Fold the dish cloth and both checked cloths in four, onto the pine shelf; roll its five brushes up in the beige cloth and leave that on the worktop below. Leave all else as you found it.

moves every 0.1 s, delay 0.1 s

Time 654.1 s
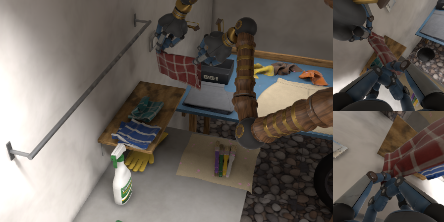C536 R494718665459591510453488413000t500496674i474500609m499516680r516500640e620624680 L533718640441569541555497583000t500504675i473500610m501486679r515500640e572723521

R504511517503497499500 L508512522502498499500
R503511516502497499500 L507511522502499499500
R503512516502497499500 L506512520503499499500
R502513514502497499500 L505512519503498499500
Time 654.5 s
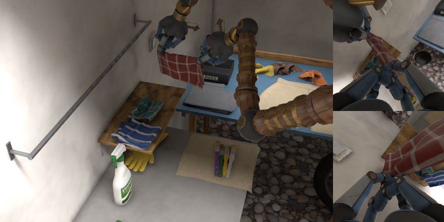C536 R495723672460591511457492410000t500496674i474500609m499516680r516500640e622628681 L536724650441570541552494585000t500504675i473500610m501486679r515500640e575720527

R502512513502497499500e495509499 L504512519502498499500
R502511512502497499500e495510499 L504511518502499499500
R502510512502498499500e497513500 L504511517502499499500
R502511512502498499500e495513499 L503511516502499499500
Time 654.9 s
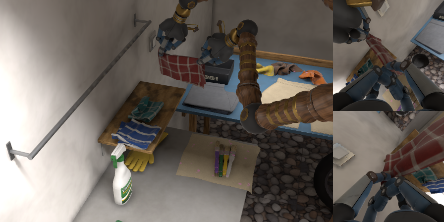C536 R495730680461592511462495408000t500496674i474500609m499516680r516500640e622631682 L539730660441569541549490586000t500504675i473500610m501486679r515500640e578717533

R502511511502497500500 L503510515502499499500
R502510510502498500500 L503511514502499499500
R501508510502498499500 L503508514502499499500
R501509508502498499500 L503509512e503487511
